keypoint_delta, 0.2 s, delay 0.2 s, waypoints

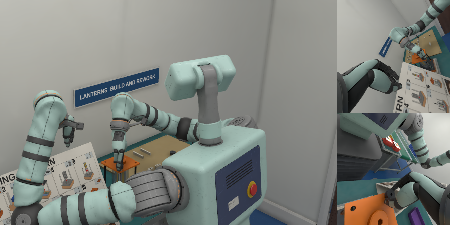R -125 785 1402, -1 100 0, -11 0 -99, 11, tips 12 22 105, 13 56 106, 6 37 53. L -264 634 1260, 1 98 17, -5 17 -98, 9, tips 13 -29 105, 18 -50 105, 4 -50 106. Base. Camera 957, 2 39 92, 100 -5 0

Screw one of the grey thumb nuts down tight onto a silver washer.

R499500500515500480489500519t501508498i501491497m500501500 L499500500502500504501501495i500500499m500500500 B500500500
